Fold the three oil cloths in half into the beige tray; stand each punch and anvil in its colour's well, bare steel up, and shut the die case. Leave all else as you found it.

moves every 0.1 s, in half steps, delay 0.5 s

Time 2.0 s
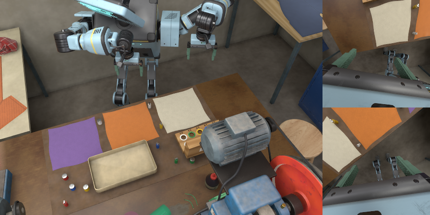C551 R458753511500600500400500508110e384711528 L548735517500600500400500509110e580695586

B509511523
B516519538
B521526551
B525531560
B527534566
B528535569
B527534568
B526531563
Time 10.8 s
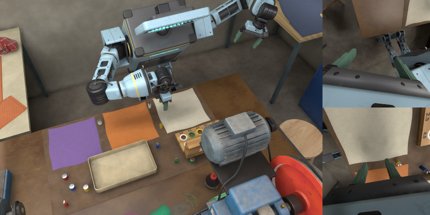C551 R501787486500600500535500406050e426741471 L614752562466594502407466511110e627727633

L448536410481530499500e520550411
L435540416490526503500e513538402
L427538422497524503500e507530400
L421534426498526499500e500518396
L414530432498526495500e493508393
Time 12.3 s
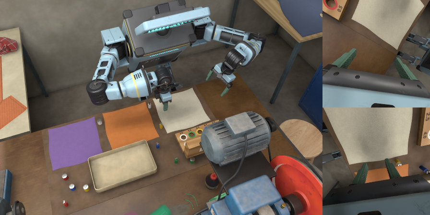C551 R501787486500600500535500406050e426741471 L566780508472596502445482582110e630749563

L471512491497514484500e472468466
L479510492497512486500e474478471
L483510494496508488500e479484477
L487506495497506490500e481482482
L490504498498504493500e489486490
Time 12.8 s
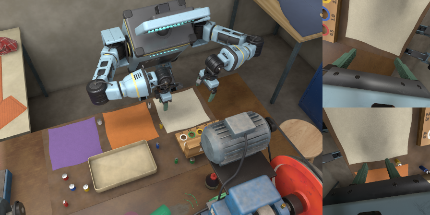C551 R501787486500600500535500406050e426741471 L553785504489599502458493590110e621740548

L496504499e495492496
L498502499500502500500
hold
L500500500500500500500
hold
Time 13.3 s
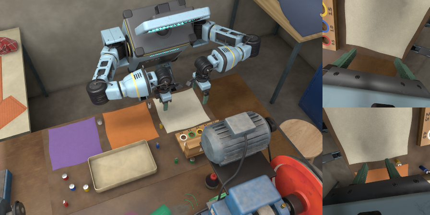C551 R501787486500600500535500406050e426741471 L549787502500600500464500593110e615734542

L502502501500500500460
R500506500 L499508502500500500460
R500514500 L497514501500500500460
R498524499 L497522501500500500460
R498530499 L498528499
R497532501 L498532499
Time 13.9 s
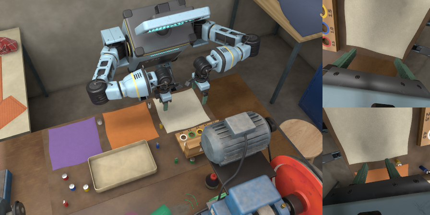C551 R501787486500600500535500406050e426741471 L549787502500600500465500594105e615734542

R497532501 L497532501
R498530499 L497532501
R498530499 L497532501
R498532499 L497532501
R498532499e500510500 L496530500
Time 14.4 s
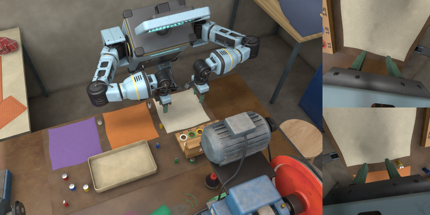C551 R500793486500600500535500406050e425743471 L548792502500600500465500594051e615737541

R498528499 L497528501e497508497
R498526499 L499526502
R500520500 L500520500
R500516500 L500516500
R500508500 L501508498
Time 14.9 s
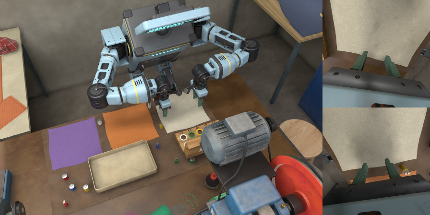C551 R500802486500600500535500406050e425748471 L547802503500600500465500594050e615743540

hold
L501502498500500500497
L501502498500500500509
L500502500500500500490
hold
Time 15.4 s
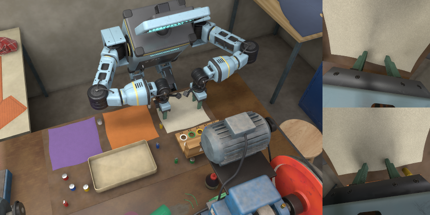C551 R500806486500600500534500406050e424750471 L547807503500600500465500594050e615744540

L500502500500500500508
hold
hold
R500506500 L500506500
L500508500
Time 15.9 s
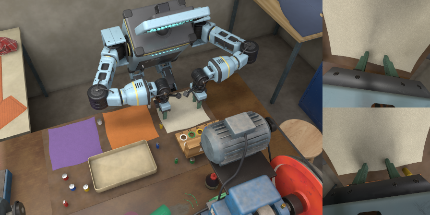C551 R500806486500600500535500406050e424750471 L547807503500600500465500594040e615744540

R500504500
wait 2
R500504500500498500497 L500506500500500500497
hold
R500504500502500501497 L500504500500500500497
L500504500500500500497
R500504500500500500497
L500504500500500500497
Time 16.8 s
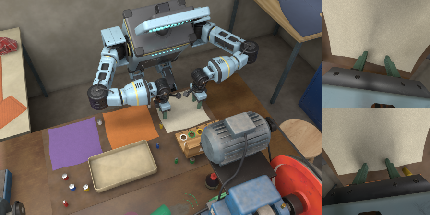C551 R500806486500600500535500406048e424750471 L547807503500600500465500594049e615745540

R499504502500500500497
L500504500500500500497
R500504500502500501497
L500504500500500500497
R500504500500500500497
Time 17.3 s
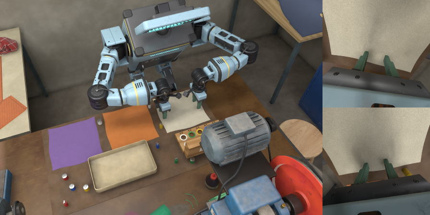C551 R500806486500600500535499406043e424750471 L547807503500600500465500594043e615745540

L500504500500500500497
R500504500500500500497
L500504500500500500497
R500504500502500501497
L501504498500500500497
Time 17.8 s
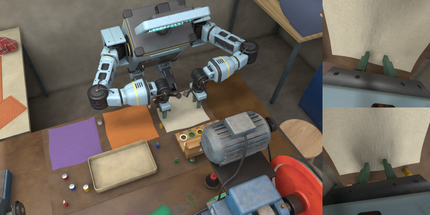C551 R500806486500600500535500406037e424750471 L547807503500600500465500594039e615745540

R500504500500500500497
L500504500500500500497
R500504500500500500497
L500504500500500500497
R500504500502500501497
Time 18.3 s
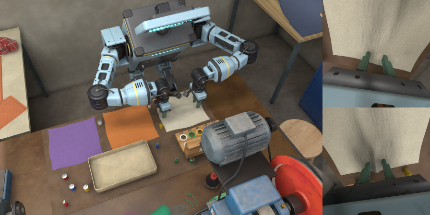C551 R500806486500600500535500406032e425750471 L547807503500600500465500594032e615745540

L503504499500500500497
R498504499500502500497
L500504500500500500497
R499504502500500500497
L500504500500500500497
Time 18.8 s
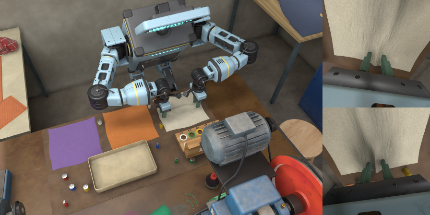C551 R500806486500600500535500406026e425750471 L547807503500600500465500594028e615745540

R500504500502500501497
L501504498500500500497
R500504500500500500497
L500504500500500500497
R498504499500500500497
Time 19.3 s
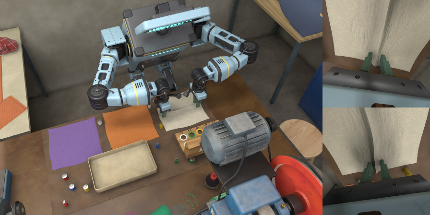C551 R500806486500600500535499406022e424750471 L547807503500600500465500594021e615745540

L502504501500500500497
R500504500500500500497
L501504498500500500497
R500504500502500501497
L501504498500500500497
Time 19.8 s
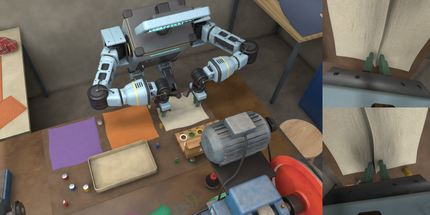C551 R500806486500600500535500406016e424750471 L547807503500600500465500594017e615745540

R498504499500500500497
L500504500500500500497
R500504500500500500497
L500504500500500500497
hold
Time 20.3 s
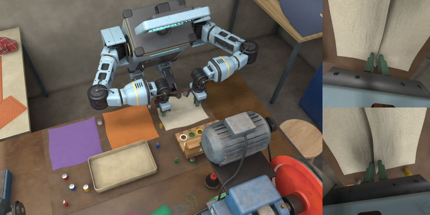C551 R500806486500600500535500406011e424750471 L547807503500600500465500594010e615745540

hold
hold
hold
L500504500500500500507
hold
